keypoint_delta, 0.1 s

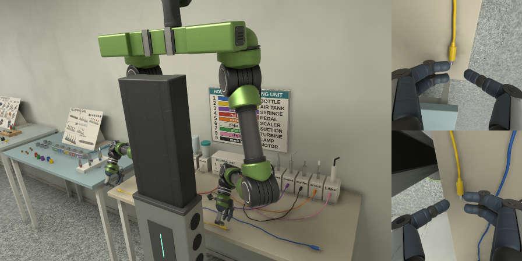R 66 823 1039, 0 100 0, 55 0 84, 22, tips 0 -20 130, 12 19 131, -12 19 130. L -552 824 1445, 0 100 0, -54 0 -84, 22, tips 0 20 129, 12 -19 130, -12 -19 130. Base. Camera 866, -3 33 94, 100 8 0

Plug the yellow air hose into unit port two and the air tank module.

R506501503496500496501500503t500500500i500501500m500500500 L506498503495501495500501503t500501500i500499500m500500500 B515489499
